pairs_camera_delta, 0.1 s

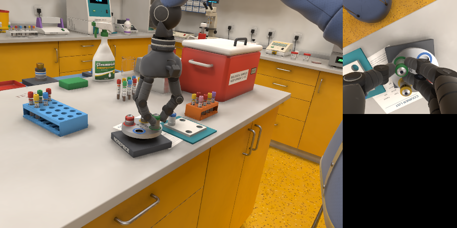R -39 4 782, -10 93 36, -91 6 -41, 12, tips 0 -18 176, 15 17 178, -15 16 178. Base. Camera 380, 10 -93 -36

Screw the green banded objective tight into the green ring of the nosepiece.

position x=+1 y=-3 z=-3 rotation rx=+0.2 ry=-2.3 rz=-0.9 grip=-12 thumb thumb_x=+0 thumb_y=+2 thumb_z=-1 index index_x=+0 index_y=-2 index_z=-1 middle middle_x=+0 middle_y=-1 middle_z=+0 | base forward=+0 left=+0 turn_left=+0.0
